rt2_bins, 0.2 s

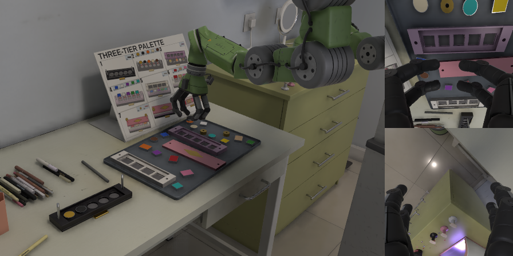R 436 -259 183, 0 0 -100, 60 80 0, 126, tips 18 -74 147, 18 74 147, -18 74 147, -18 -74 147. L 510 191 88, -3 15 -99, -99 -14 0, 26, tips 18 21 130, 18 -21 130, -18 -21 131, -18 21 131. Base. Camera -502 1012 695, 69 -57 -44, -61 -79 6

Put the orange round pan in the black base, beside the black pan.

0 128 128 128 128 128 128 0 128 128 128 128 128 128 128 128 128 128 128 128 140 93 126 127 128 128 204 128 128 128 128 128 128 128 128 128 128 128 128 128 128 128
